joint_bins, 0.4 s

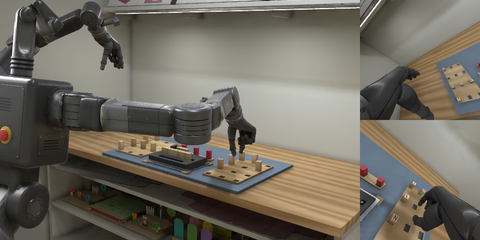R joints 91 86 -77 96 75 -60 26, 504 -526 84, 0 0 -100, 98 -21 0, 15, tips 15 25 124, 15 68 125, 7 43 74, -10 41 66, -21 40 59. L joints 129 17 -77 85 82 -100 67, 514 17 345, 0 0 -100, -100 0 0, 96, tips 15 12 123, 21 -106 124, 4 -106 125, -13 -107 122, -28 -104 102. Torso joints 185. Base. Camera -835 -1013 466, 87 46 -19, 47 -88 2

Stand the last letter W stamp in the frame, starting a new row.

142 117 108 73 156 141 76 41 128 128 128 128 128 128 128 128 128 128 128 128 128 128 128 128 128 128 128 128 128 128 255 128 128 128 128 128 128 128 128 128 128 128 128 128 128 128 128 128 128 128
